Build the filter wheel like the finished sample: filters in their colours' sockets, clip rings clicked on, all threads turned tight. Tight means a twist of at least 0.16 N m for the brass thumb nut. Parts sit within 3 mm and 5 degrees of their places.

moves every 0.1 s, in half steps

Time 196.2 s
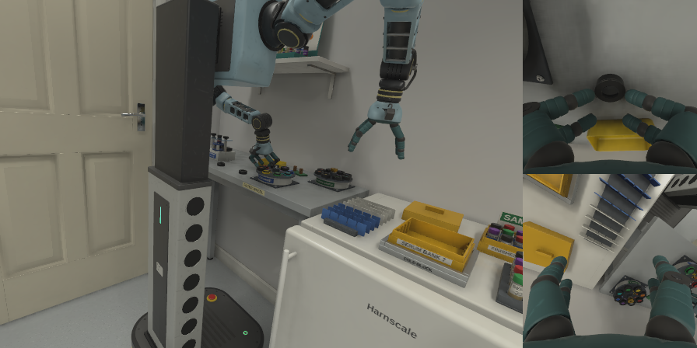C514 R585519433504599517404499528112t519434631i519566631m481566631r481434631e543432368 L513568540516597521419500559033t518524609i519475610m481475609r481524609e443490568

L498500500
hold
Lt500494500i500505499m500506500r500494500
Lt500497499i500502499m500503499r500498499
Lt500494497i500509495m500509495r500491495
Lt500501500i500501500m500505500r500495500
Lt500501501i500499501
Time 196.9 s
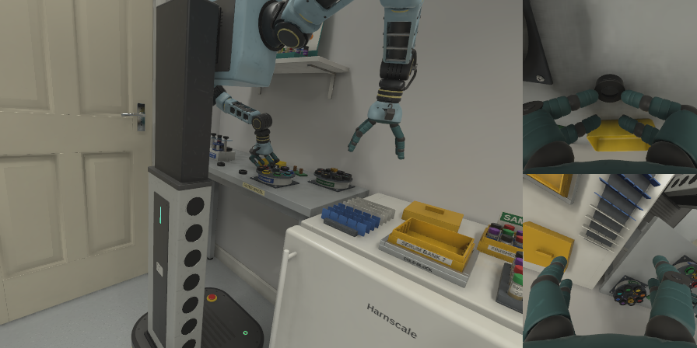C514 R585519433504599517404499528112t519434631i519566631m481566631r481434631e543432368 L513568540516597521419500559024t518520608i519480608m481482607r481518607e443490568

Lm500503502r500497502
Lt500496499i500505498m500504498r500496498
Lt500491495i500514492m500511492r500489492
Lt500486491i500520486m500516487r500484487
Li500520485
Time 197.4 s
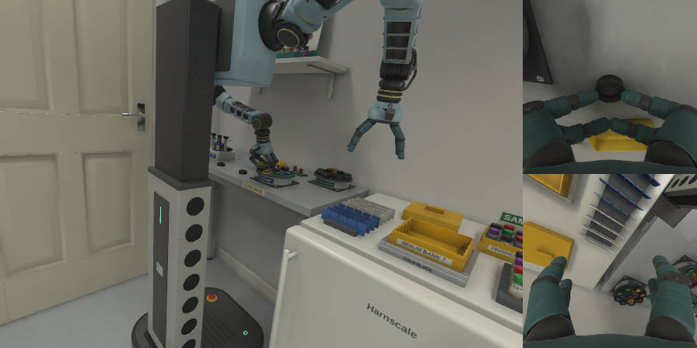C514 R585519433504599517404499528112t519434631i519566631m481566631r481434631e543432368 L513568540516597521419500559024t519520608i519480609m481494601r481506601e443490568

Lt500485490i500521485m500508495r500492495
L498492500m500506498r500494498
L500482498
L509462493t500486491i500522484
L519444482
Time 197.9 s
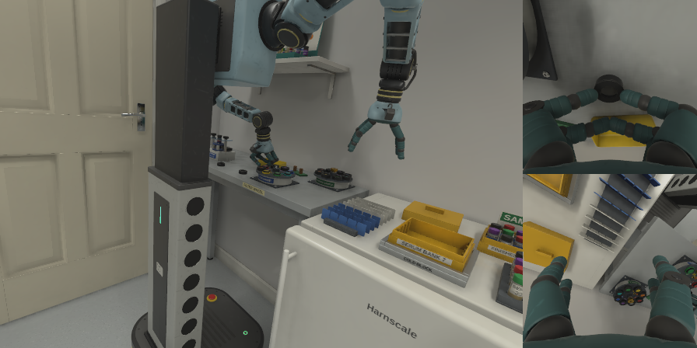C514 R585519433504599517404499528112t519434631i519566631m481566631r481434631e543432368 L514564540516597521419500559023t519519608i519479610m481495603r481505603e444489569

L535426463
L550418444500502502500
L562420423t500488492i500521484m500505496r500495496
L571430408
L574450398500500500500
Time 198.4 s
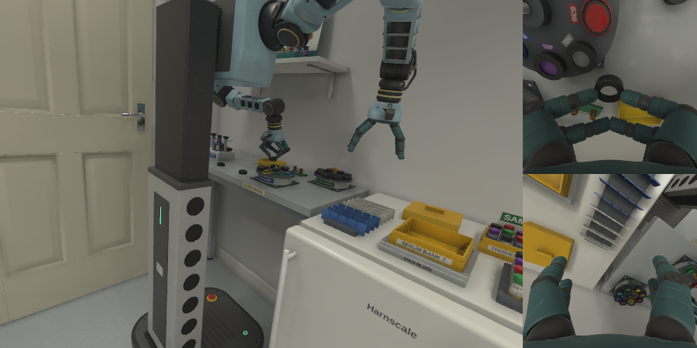C514 R585519433504599517404499528112t519434631i519566631m481566631r481434631e543432368 L524550528515597521420500560023t519519608i519479610m481494603r481505603e455490565

L575470392t500488493e605512431
L572492394m500504497
L564508402
L554520419
L541526438
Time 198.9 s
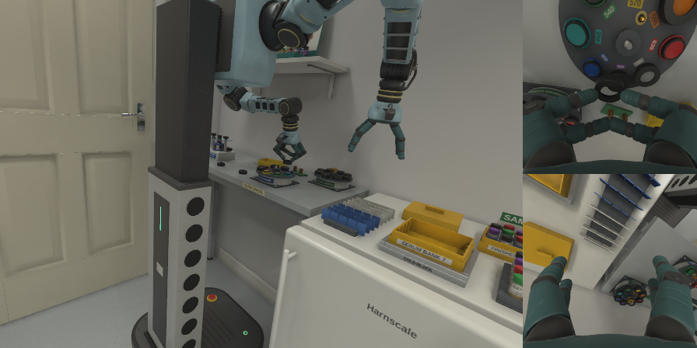C514 R585519433504599517404499528112t519434631i519566631m481566631r481434631e542432368 L538550509515597521420499560023t519519609i519479610m481494603r481505603e473492551

L525526458
L514522475
L505514488500500498500t500489493i500520485r500496497
hold
hold
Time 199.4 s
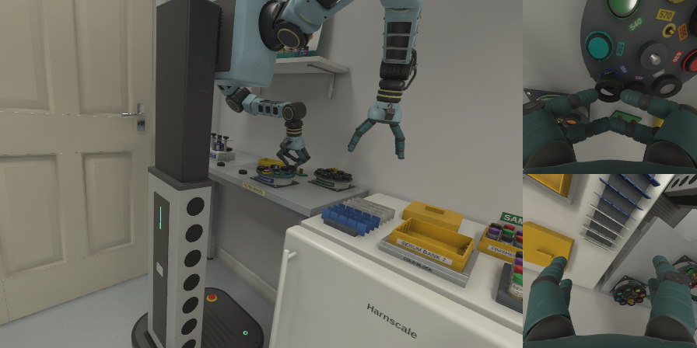C514 R585519433504599517404499528112t519434631i519566631m481566631r481434631e543432368 L541553504515597521420500560023t519519609i519479610m481494603r481506603e476493545

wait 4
L496502500
L494508498
L494512498
L494516498
L494514500
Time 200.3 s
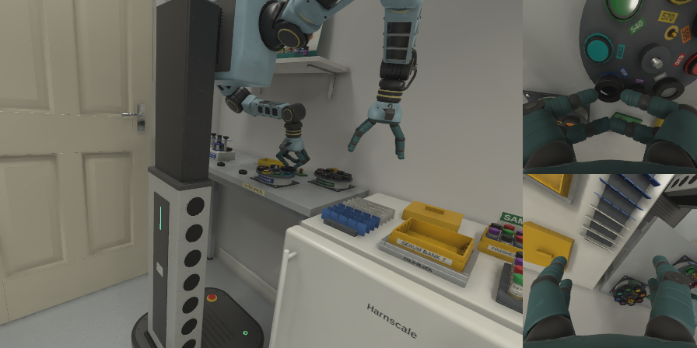C514 R585519433504599517404499528112t519434631i519566631m481566631r481434631e543432368 L540555504516597521420500560023t519519609i519479610m481494603r481506603e476494545

L496512500
hold
L498504500t500489494i500520484
hold
hold
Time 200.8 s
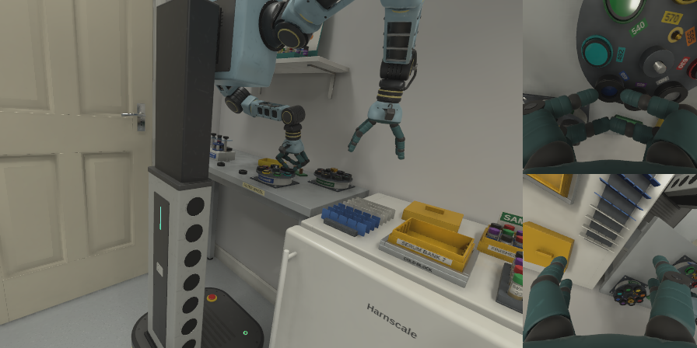C514 R585519433504599517404499528112t519434631i519566631m481566631r481434631e543432368 L540557504515597521420500560023t519519609i519479610m481494603r481506603e476494545

hold
L496502500
L496508500i500519485
L498514502m500503497
L498520502
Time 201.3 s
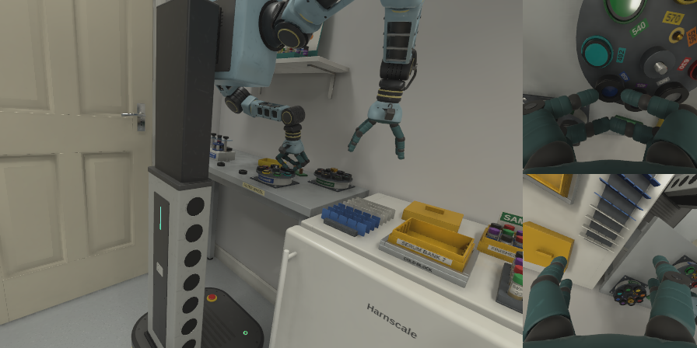C514 R585519433504599517404499528112t519434631i519566631m481566631r481434631e543432368 L540557504516597521420500560023t519520609i519480609m481494603r481506603e476494544

L498526504
L498530504t500487492i500519485m500505496
L498530504t500486491i500521486m500506495r500494495
L498526504i500521486m500507495
L496516502
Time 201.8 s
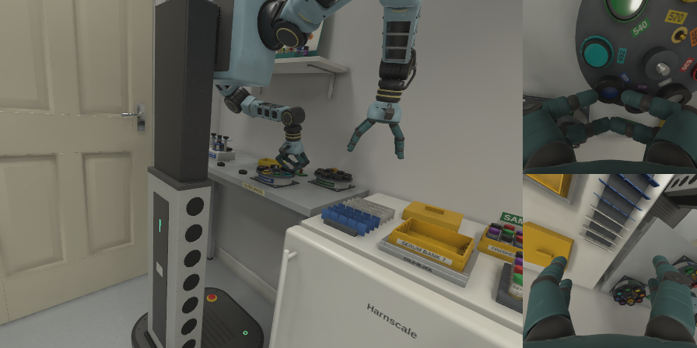C514 R585519432504598517404499528112t519434631i519566631m481566631r481434631e543432368 L540558504515597520420501560024t519520607i519479607m481494603r481505603e476495544

L496508502
L496502500
L496496500
hold
hold
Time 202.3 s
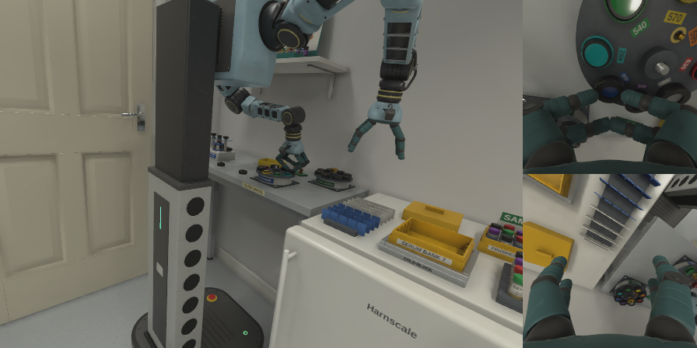C514 R585519433504599517404499528112t519434631i519566631m481566631r481434631e543432368 L540558504515597520420500560024t519520608i519480608m481495603r481505603e476495544

hold
hold
L496498500t500492495i500512493m500503497r500497497
L494494500t500500499i500500499m500500499r500501500
L486482505500504500500t500502500i500498500m500498500r500502500
L473468510500510500500t500505500i500496500m500496500r500504500
